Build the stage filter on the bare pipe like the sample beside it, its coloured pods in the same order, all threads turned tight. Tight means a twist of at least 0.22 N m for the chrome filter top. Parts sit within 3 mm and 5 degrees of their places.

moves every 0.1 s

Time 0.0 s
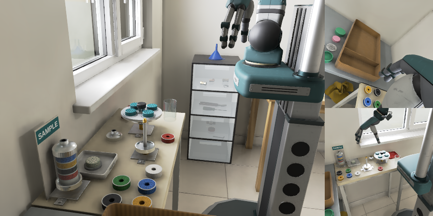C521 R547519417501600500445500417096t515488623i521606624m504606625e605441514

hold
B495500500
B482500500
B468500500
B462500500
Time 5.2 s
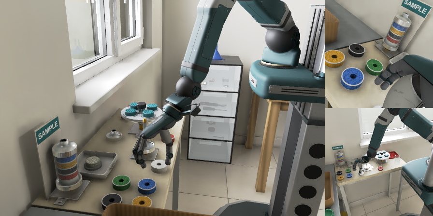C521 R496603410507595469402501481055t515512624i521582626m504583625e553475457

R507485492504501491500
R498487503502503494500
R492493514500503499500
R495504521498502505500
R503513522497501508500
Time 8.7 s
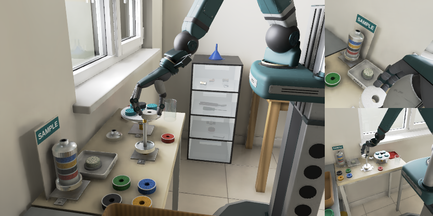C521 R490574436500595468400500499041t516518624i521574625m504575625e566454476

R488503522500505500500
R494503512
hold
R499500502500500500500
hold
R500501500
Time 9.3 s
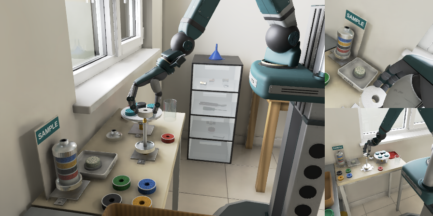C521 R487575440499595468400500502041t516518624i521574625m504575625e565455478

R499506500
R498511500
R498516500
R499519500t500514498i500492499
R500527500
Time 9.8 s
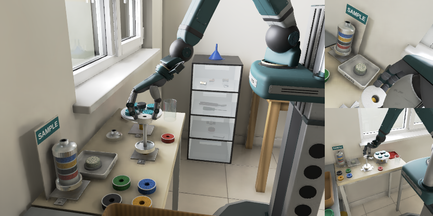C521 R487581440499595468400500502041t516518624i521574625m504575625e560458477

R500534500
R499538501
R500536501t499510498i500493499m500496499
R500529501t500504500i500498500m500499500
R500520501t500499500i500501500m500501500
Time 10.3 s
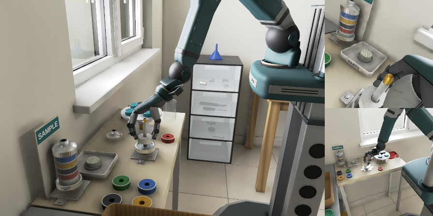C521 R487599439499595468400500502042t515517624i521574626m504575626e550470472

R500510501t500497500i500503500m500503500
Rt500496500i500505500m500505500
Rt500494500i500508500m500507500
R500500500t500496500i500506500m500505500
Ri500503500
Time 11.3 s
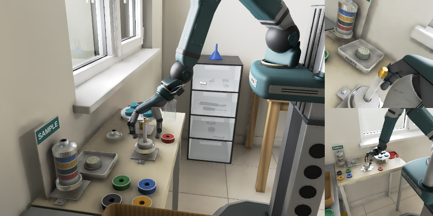C521 R488597443499596470400499502057t515511625i521583626m504583626e551467474

R517488524510492501500
R518496521512489501500
R518503519512487502500
R518506517512487502500
R519509517512487502500
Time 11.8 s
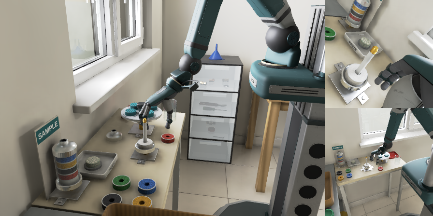C521 R497595455499599490402498482057t515511625i521583626m504583626e555462479

R518512516512486501500
R517517515511487501500
R516520514509490501500
R512519511506494501500
R507515507503497501500
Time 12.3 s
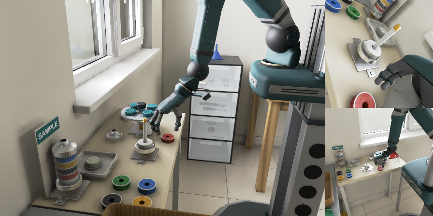C521 R506604463498600507407500463057t515511625i521583626m504583626e552465479

R503509504
hold
hold
hold
R500506499
R500513498t500506500i500495500m500494500
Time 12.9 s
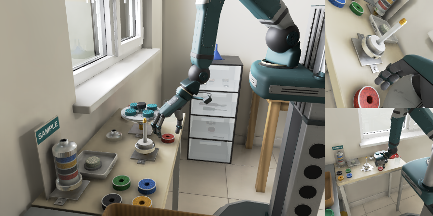C521 R507607464497600507407500462057t515511625i521583626m504583626e549468479

R500512499
R500507500i500495500m500494500
Rt500504500i500495500m500494500
Rt500504500i500494500m500494500
Rt500499500i500494500m500499500
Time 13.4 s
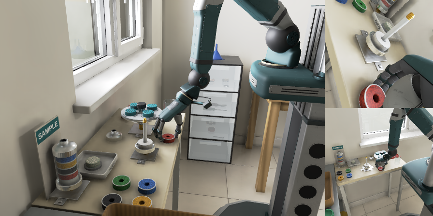C521 R507610464497600507407500462044t516516625i521575626m504575626e547471478

Rt500503499i500498499m500499499
Rt500509499i500497499m500497499
Rt501515498i499494499m500495499
Rt501515498i499493499
Ri499491499m501494499
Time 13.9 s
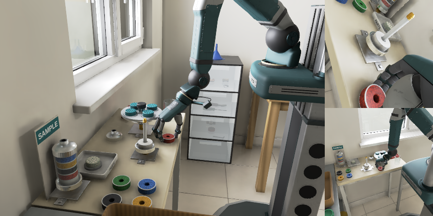C521 R507610464497600507407500462042t516518624i521574625m504574626e547471478

R500499499i500491498m501493498
R499493498
R499485497500499500500
R498474495
R497464493500498500500
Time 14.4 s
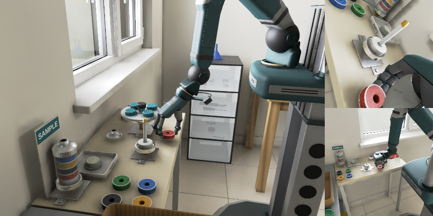C521 R506605462497600507408500461041t516517625i521573625m504574625e551466479

R494456490500498500500
R492453488500498500500
R489453485500497500500
R486455481500497500500
R480463475500496500500
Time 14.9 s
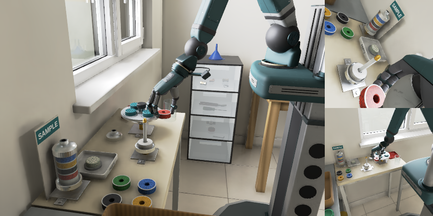C521 R501581455496600507410500457041t516517625i522573625m504574625e568452482

R475473469500496500500
R473487467500496500500
R474498469500496500500
R481503477500497500500
R488504485
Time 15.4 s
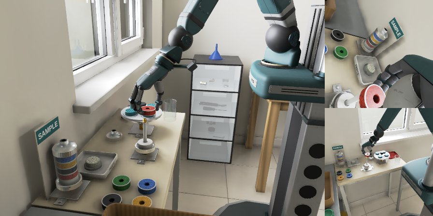C521 R489575441496600507413500451041t516517625i522573625m504574625e566454477

R495502493
hold
hold
hold
R499505499
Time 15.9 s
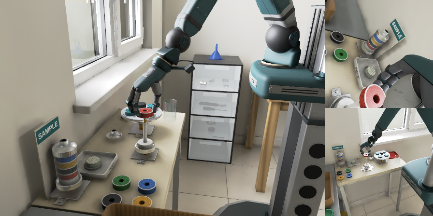C521 R487575439496600507413500450041t516517625i522573625m504574625e565455476

R499511499
R499515500
R500517500
R500523500
R500530500
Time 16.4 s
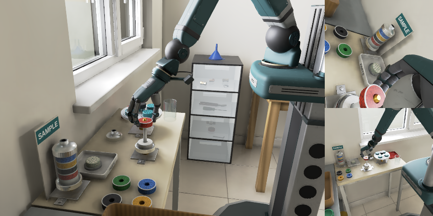C521 R487585439496600507413500450041t516517625i522573625m504574625e560460474

R500533500
R500532500t501511498i499494499m500496499
R500525500t500504500i500498500m500498500
R500517500t500499500i500501500m500501500
R501509501t500497500i500503500m500503500
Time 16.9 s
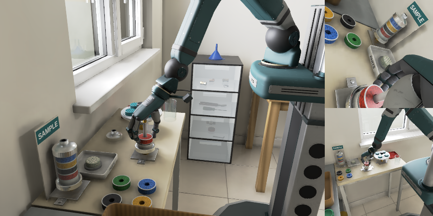C521 R487599439496600507413500450044t516516625i522575625m504575626e552468470

Rt500495500i500505500m500505500
Rt500494500i500508500m500509500
Rt500497500i500506500m500506500
hold
R500499499500499500500
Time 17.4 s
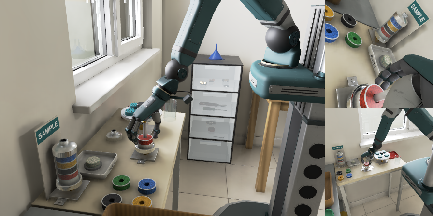C521 R487599439496600507413500450057t515511625i521582625m504583626e551469470

R502493496
R504487490500498500500
R503483478500496499500
R500482465499495499500
R495487455499495498500
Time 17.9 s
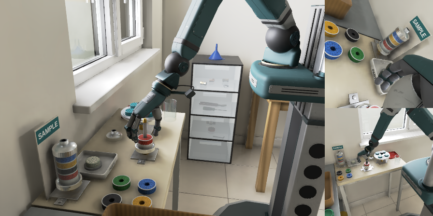C521 R488592428497600506416500445057t515511625i521582625m504583626e555466468

R491493449499495498500
R487500447499496498500
R485503447498496499500
R483507448498497499500
R482510450498498499500
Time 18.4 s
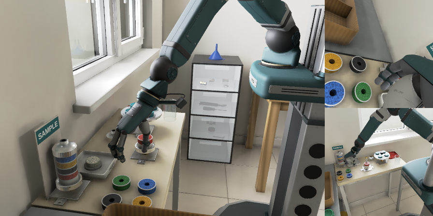C521 R480593401500600504420502440057t515511625i521582625m504583626e553476457

R481514452497498500500
R480518454
R483522459497499500500
R486524466498499500500
R491520477
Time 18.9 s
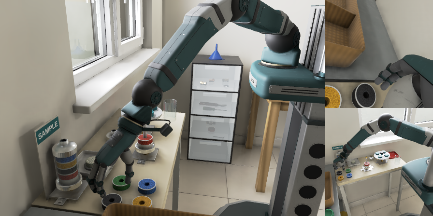C521 R471603380501600501422501438057t515511625i521582625m504583626e547497446

R495515487499499501500
R498508495
hold
hold
hold
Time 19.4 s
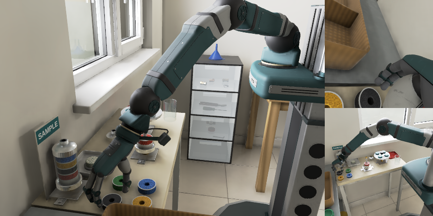C521 R470606378500600500422500437057t515511625i521582625m504583626e546503445

R500507500
R500514500t500506500i500495500m500494500
R500513500
R499506500t500506500i500495500m500494500
Rt500504500i500495500m500494500
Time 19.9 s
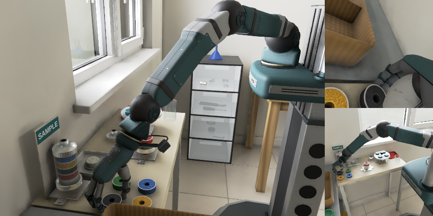C521 R470610378500600500422500437046t516516625i521577625m504577626e546506444

R500500501t500504500i500495500m500494500
Rt499499500i500495500m500499500
Rt500502499i500499500m500498499
Rt500508499i499497500m500497499
Rt501514498i499495499m500495499
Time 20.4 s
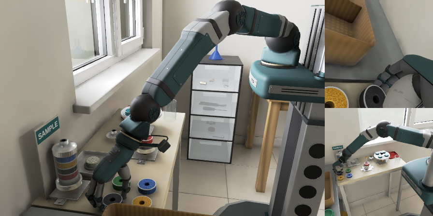C521 R470610378500600500422500437043t516516624i521574626m504575626e546506444

Rt501515498i499493499m500495499
Rt500515497i500492498m501493498
R500499500i500491498
R501492502t500514498
R502482506500501500500i500492499
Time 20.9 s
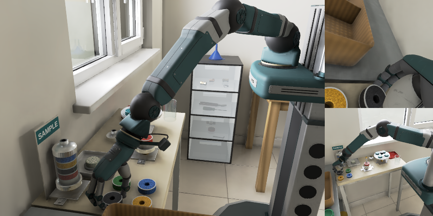C521 R470608379500600500422500437042t516517624i521573625m504574626e546505444

R505469513
R507459521500502500500
R510456530500503500500
R511459538500504500500
R513465545500504500500
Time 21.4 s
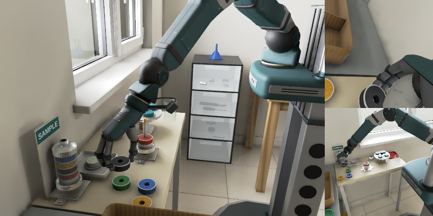C521 R475589393499600499419499441042t516517624i522573625m504574626e551483452

R513471550500505500500
R514476553501505500500
R514478554501506500500
R514479554500507499500
R514481555500508499500
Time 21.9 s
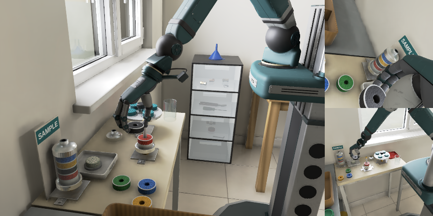C521 R482576419498600499413498450042t516517624i522573625m504574626e559463466

R513489554501508499500
R511497550501508498500
R508502539501507498500
R505503526500504499500
R502502513500502500500
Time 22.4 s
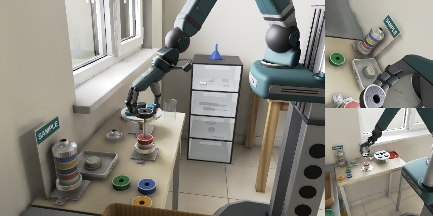C521 R487575438500600500408500460042t516517624i522573625m504574626e564456476

hold
hold
R500500501
hold
R499505501
R499511501
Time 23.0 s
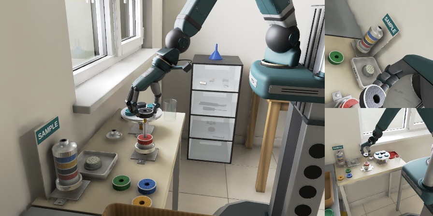C521 R487576439500600500408500461042t516517624i522573625m504574626e564456476

R499517500
R500521500t502515498m500494499
R500529500
R500533501t501511499i499494499m500495499
R500529501t499503500i500498500m500498500
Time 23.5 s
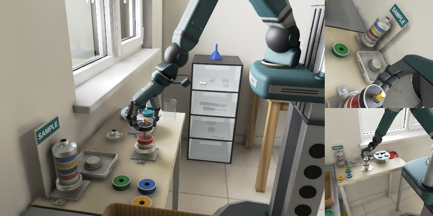C521 R487589439500600500408500461042t517518625i522574626m504574626e556463473

R501521501t499499500i500501500m500501500
R501510501500500500500t499497500i500503500m500503500
R500503500t499495500i500505500m500505500
R500500500t499493499i500508499m500508499
Rt499496499i500506499m500505499
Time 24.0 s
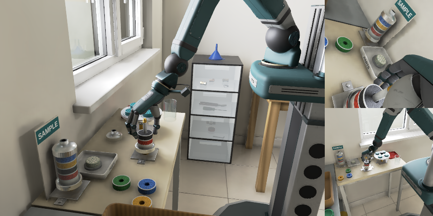C521 R487594439500600500408500461053t516512625i522580626m504580626e553466472

Rt499499500i499503500
R500499499
R502494495500499500500
R504489489500497500500i500499500
R507486477500495500500
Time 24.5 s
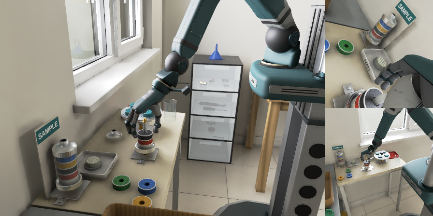C521 R488592437500600500409500459056t515511625i521583626m504583625e555465471

R507486464500493500500
R506490453500491499500
R505497447501490499500
R503503445501490499500
R502506445500491500500
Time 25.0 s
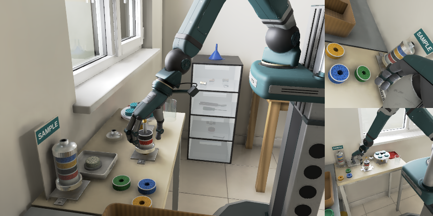C521 R490589414501600501416502445056t515511625i521582625m504583625e558467462

R501509446499492500500
R500512446499493500500
R499517447499493501500
R499521450499493501500
R499524457499495501500
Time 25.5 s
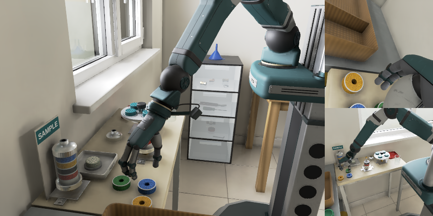C521 R489596387501600501425501434056t515511625i521582625m504583625e555481449

R499526466499496501500
R499523478
R499517488
R500508495
hold
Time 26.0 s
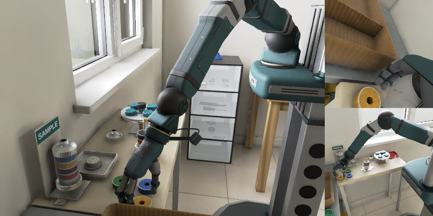C521 R488606376500600500427500432056t515511625i521582625m504583625e553492442

hold
R500500500500500500500
R500500500
R500501500
R500507500
R500512500t500504500i500495500m500495500
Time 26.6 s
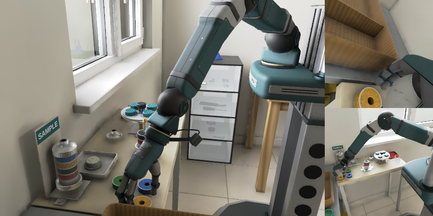C521 R488607376500600500427500431056t515511625i521582625m504583625e553493442

R500512500
R500506500t500504500i500495500m500495500
Rt500504500i500495500m500495500
Rt500504500i500495500m500495500
Rt500504500i500495500m500495500
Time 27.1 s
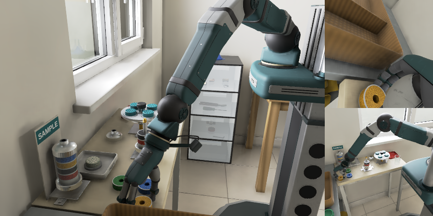C521 R488610376500600500427500431044t515516625i521575626m504575625e552495441

Rt500502500i500499500m500500499
Rt500508498i500497499m500499499
Rt501513498i500494499m500498500
Rt501514497i500492498m500496499
Rt501513498i499490498m500494499
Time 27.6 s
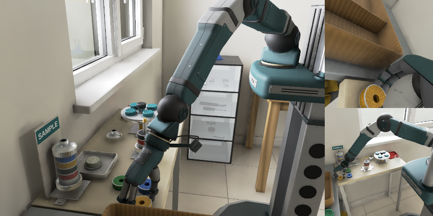C521 R488610376500600500427500431041t515518624i521574625m504575625e552495441

R500499500
R500493501
R501484502
R501472506
R501462512500501500500
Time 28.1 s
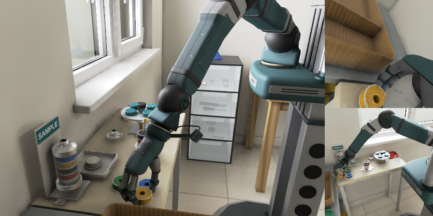C521 R489602378500600500427500432041t515518624i521574625m504574625e553490443

R500458521500502500500
R500459530500503500500
R499465538500505500500
R498472544501506500500
R497478549501507500500
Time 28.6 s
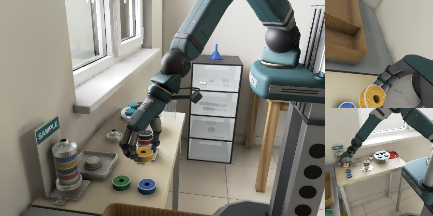C521 R489584396499600500422499438041t515518624i521574625m504574625e558472454

R496481550501507500500
R496483551501508499500
R496483551501508499500
R497484552500509500500
R497487552500509500500
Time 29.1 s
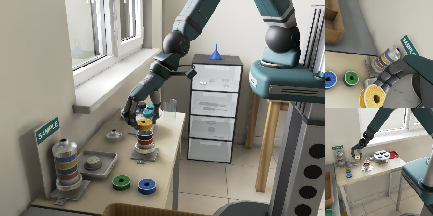C521 R487575421499600500413499450041t515518624i521574625m504574625e563460468

R498493550500509500500
R499500545500508499500
R499503534500506499500
R499503522500504500500
R499501511500502500500
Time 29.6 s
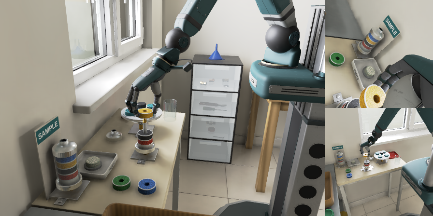C521 R487575438500600500408499460041t515518624i521574625m504574625e564455476

Rt499513498i500491499
R499500502
hold
hold
hold
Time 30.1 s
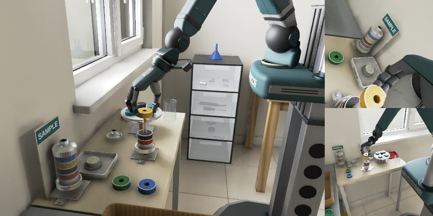C521 R487575439500600500408500460041t514518624i521573626m504575625e564455477

R500504499
R500510499
R500514499t502513498
R500516499
R500521500
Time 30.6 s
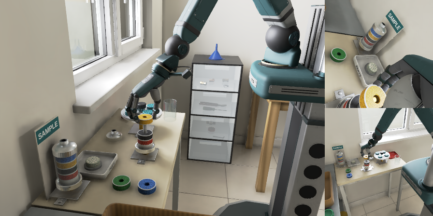C521 R487582439500600500408500460041t515518624i521573626m504574625e561458475

R500525500t501510499i500493499m500496499
R500522501t500503500i500498500m500499500
R501516500t500499500i500501500m500501500
R501508501t500497500i500503500m500504500
Rt500495500i500505500m500505500
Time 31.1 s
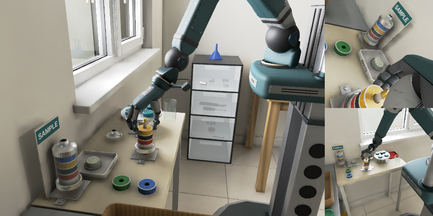C521 R487590439500600500408500460046t515515624i521576626m504577625e556463473

Rt500493500i500509500m500507500
Rt500496500i500506500m500505500
Rt500499500m500502500
R500499499
R502494494500498500500
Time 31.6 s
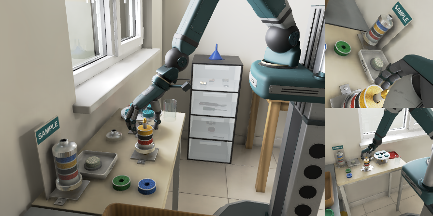C521 R487590439500600500408500460056t515511625i521582626m504582625e556463473

R505490486500497500500
R507490471500494500500
R508495457500492499500
R507505448500491499500
R506514445500491499500
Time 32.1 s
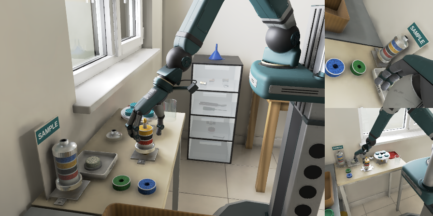C521 R490588420501600500414501449056t515511625i521582626m504582625e558464466

R504521445500491500500
R503525447499492500500
R502529454499493501500
R501530462500493501500
R500526475500495501500
